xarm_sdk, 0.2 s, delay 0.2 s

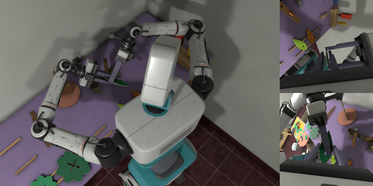R 388 -2 268, -15 62 -77, 58 -58 -57, 57. L 378 -12 247, -52 -72 -45, 15 -60 78, 20. Base. Camera -269 353 1422, 38 -31 -87, -60 -80 2
right.set_servo_cartesian([387.8, -2.1, 268.4, -143.4, -15.8, 34.0])
right.set_gripper_position(377)
left.set_servo_cartesian([378.4, -11.8, 246.8, 120.1, 25.0, -21.8])
left.set_gripper_position(135)
base.move(0.0, 0.0, 0.0)

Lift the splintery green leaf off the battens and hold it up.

right.set_servo_cartesian([387.6, -2.2, 268.2, -143.4, -15.8, 34.0])
right.set_gripper_position(351)
left.set_servo_cartesian([376.3, -14.4, 245.8, 120.0, 25.0, -21.7])
left.set_gripper_position(3)
